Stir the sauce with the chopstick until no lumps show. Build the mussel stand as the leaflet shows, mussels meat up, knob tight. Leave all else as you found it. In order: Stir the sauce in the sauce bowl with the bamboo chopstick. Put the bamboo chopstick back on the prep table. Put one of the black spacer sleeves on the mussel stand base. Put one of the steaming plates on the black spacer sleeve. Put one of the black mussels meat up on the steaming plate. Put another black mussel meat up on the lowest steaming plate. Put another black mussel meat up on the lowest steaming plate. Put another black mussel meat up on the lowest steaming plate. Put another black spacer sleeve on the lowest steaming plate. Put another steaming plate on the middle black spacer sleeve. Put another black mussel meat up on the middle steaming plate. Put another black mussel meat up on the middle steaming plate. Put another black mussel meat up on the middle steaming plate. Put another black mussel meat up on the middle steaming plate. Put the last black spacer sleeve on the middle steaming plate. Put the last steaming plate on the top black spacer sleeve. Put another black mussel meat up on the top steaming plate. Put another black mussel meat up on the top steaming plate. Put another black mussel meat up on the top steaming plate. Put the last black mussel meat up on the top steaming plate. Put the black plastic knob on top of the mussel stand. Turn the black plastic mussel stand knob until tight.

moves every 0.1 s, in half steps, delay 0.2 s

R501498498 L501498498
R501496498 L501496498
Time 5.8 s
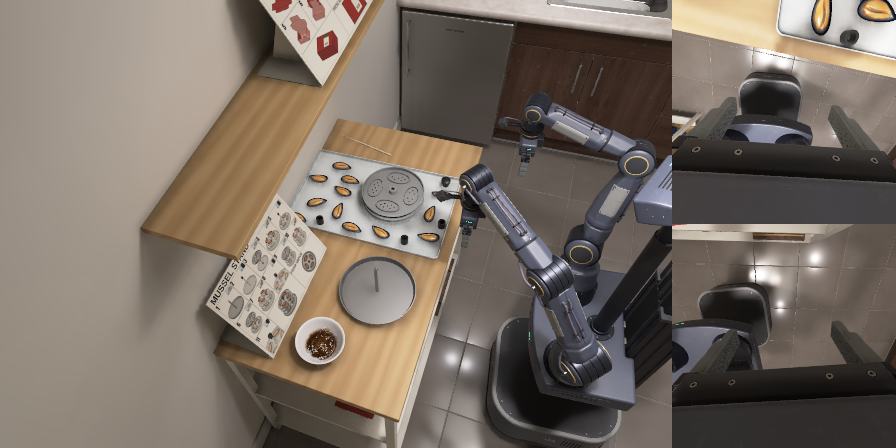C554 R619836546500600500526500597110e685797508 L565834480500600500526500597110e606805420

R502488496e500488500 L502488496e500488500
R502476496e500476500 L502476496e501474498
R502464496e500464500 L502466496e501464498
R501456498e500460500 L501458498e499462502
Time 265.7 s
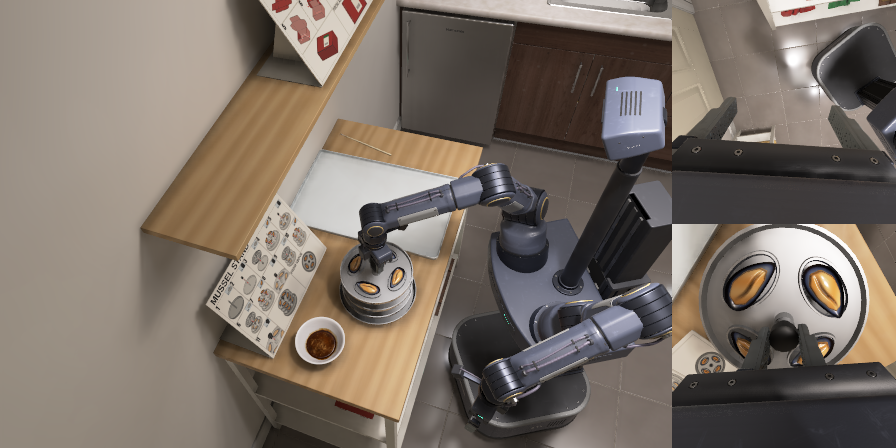C554 R494836454500600500545500411032e571759462 L554835348493600505557500582110e627747368

hold
R502498505500500500513
hold
hold
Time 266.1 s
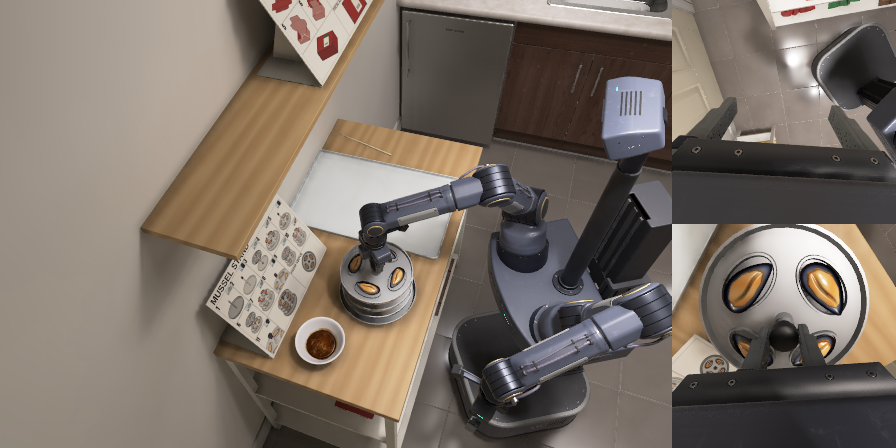C554 R494836454500600500545500411032e571759462 L554835348493600505557500582110e627747368

hold
R502498501500476500500
R502498501500432500500e496496513
R501498503500402500500
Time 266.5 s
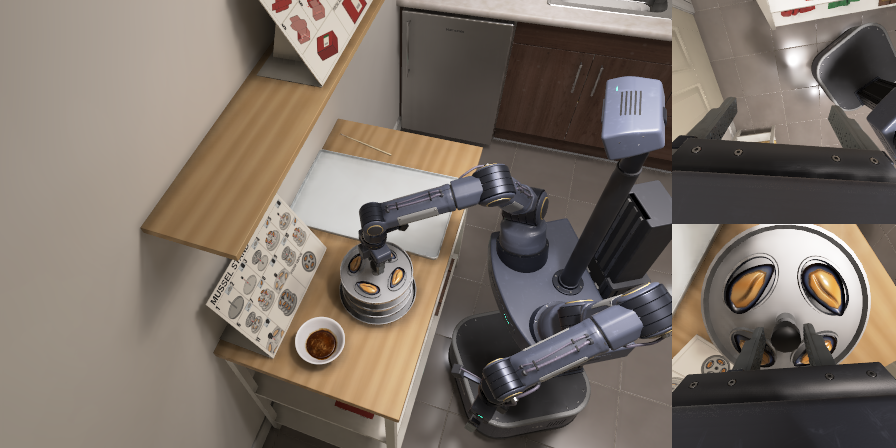C554 R494836454500600500547500412045e571759462 L554835348493600505557500582110e627747368

R502500501500392500500
R502500501500390500500
R502498501500392500500
R501498503500390500500
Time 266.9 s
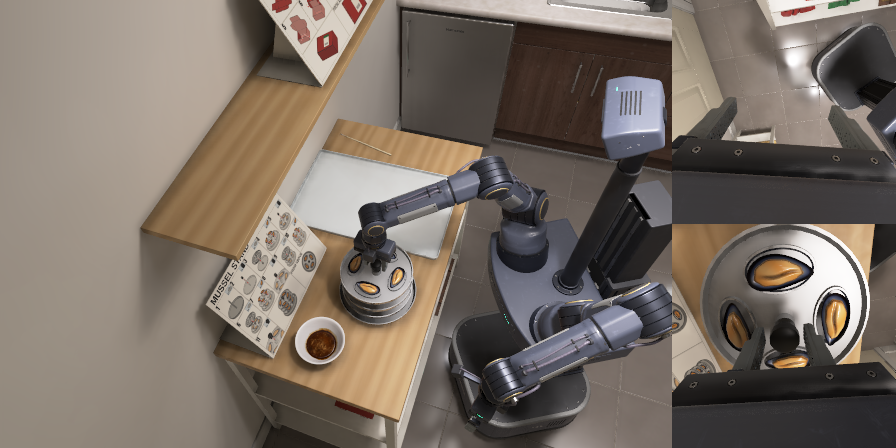C554 R494836454500600500593500464045e569758467 L554835348493600505557500582110e627747368

R503498504498390499500
R504498502498392499500
R502498501499390502500
R502498501499392502500
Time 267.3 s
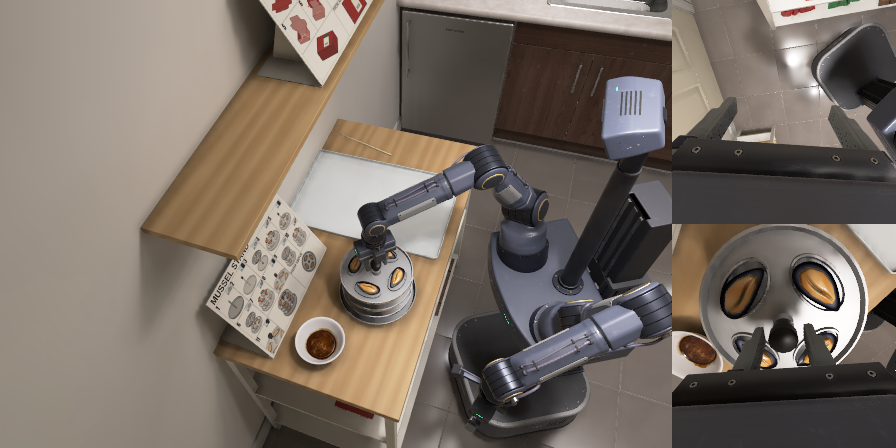C554 R494836454501600500590500544045e567756474 L554835348493600505557500582110e627747368

R501498503500390500500
R501500503500390500500
R501500503500390500500
R504498502500392500500
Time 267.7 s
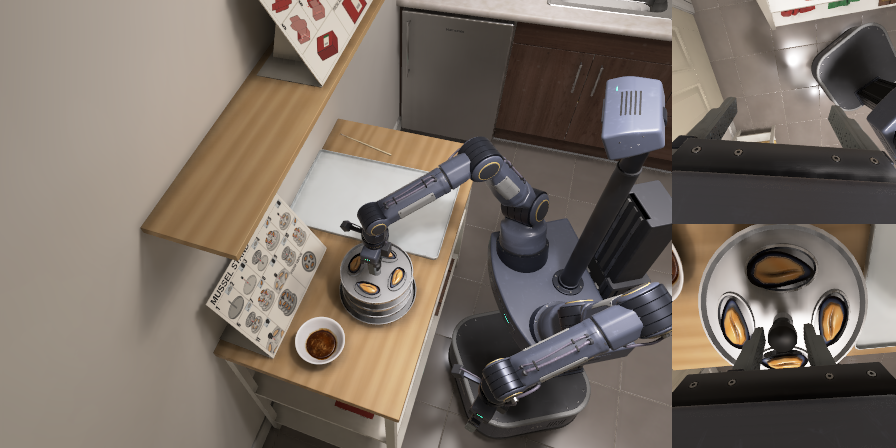C554 R494836454500600500518500598045e564756483 L554835348493600505557500582110e627747368

R502498501500392500500
R502498501500392500500
R501498503499392502500
R503498504499392502500e494502517
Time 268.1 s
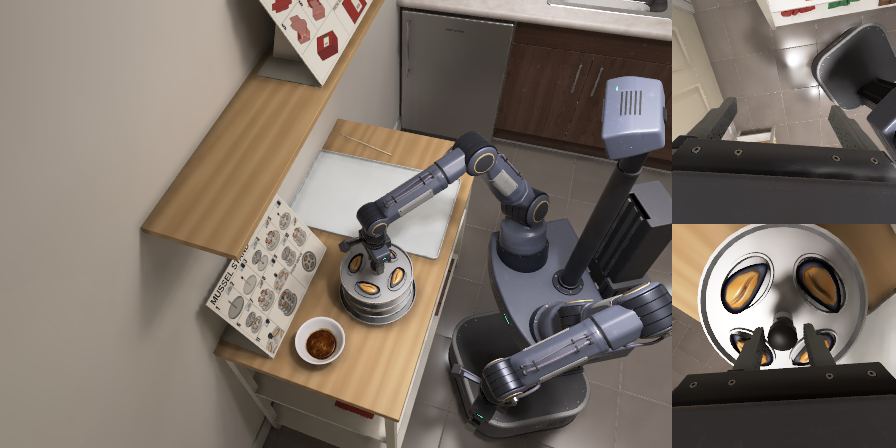C554 R494836454500600500449500586045e563756487 L554835348493600505557500582110e627747368

R504500502500390500500
R503500499500388500500
R502500501500390500500
R501498503500390500500
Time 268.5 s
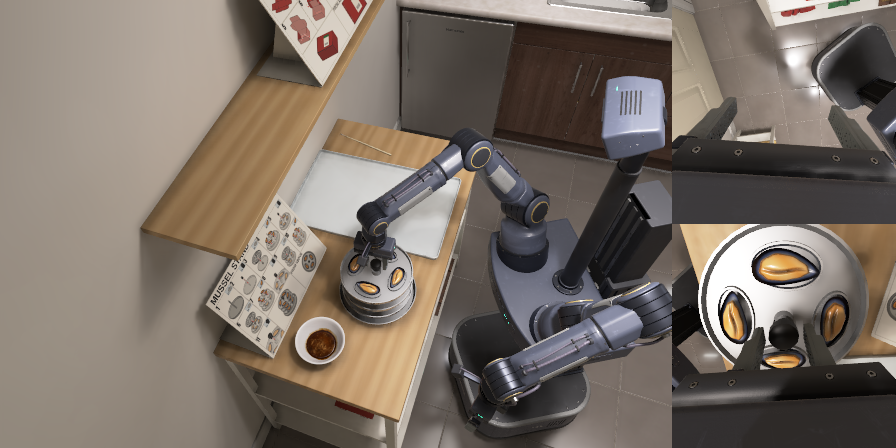C554 R495836454500600500402500521045e561757491 L554835348493600505557500582110e627747368

R501498503499392502500
R502498501499390502500
R502498501500390500500
R502500501500392500500
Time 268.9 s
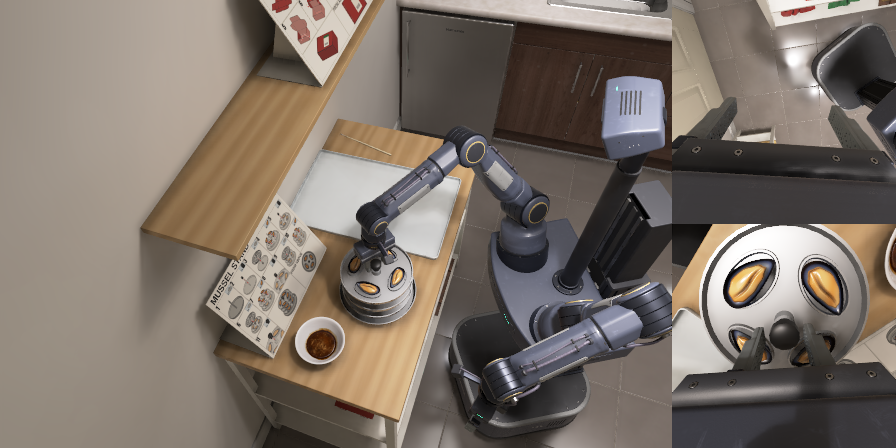C554 R494836454500600500418500442045e558759496 L554835348493600505557500582110e627747368

R502500501499390502500
R504498502499418502500
R504498502500460500500
R502498501500490500500
